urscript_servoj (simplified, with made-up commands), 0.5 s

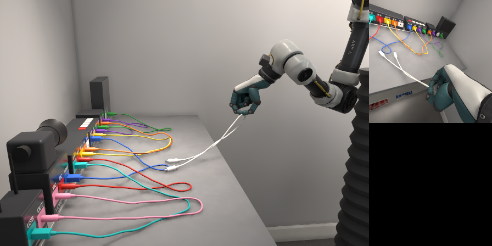R joints 0 9 120 -25 -99 70, 376 -359 904, 14 4 -99, 28 -96 0, 0, tips 18 42 107, 19 53 109, 6 45 62, -10 43 56, -22 42 51. Torso joints 384. Base. Camera 1056 277 1132, -56 -78 -26, -81 58 0
servoj([-0.0065, 0.1648, 2.0860, -0.4346, -1.7357, 1.2177])
rq_move(255)
set_thumb([0.018, 0.042, 0.107])
set_index([0.019, 0.053, 0.109])
set_middle([0.006, 0.045, 0.062])
set_ring([-0.010, 0.043, 0.056])
set_little([-0.022, 0.042, 0.051])
set_torso([0.384])
set_base([0.000, 0.000, 0.0000])

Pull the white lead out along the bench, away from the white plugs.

servoj([-0.0045, 0.1647, 2.0870, -0.4344, -1.7398, 1.2156])
set_thumb([0.020, 0.057, 0.095])
set_index([0.023, 0.035, 0.096])
set_ring([-0.010, 0.044, 0.056])
set_little([-0.021, 0.042, 0.051])
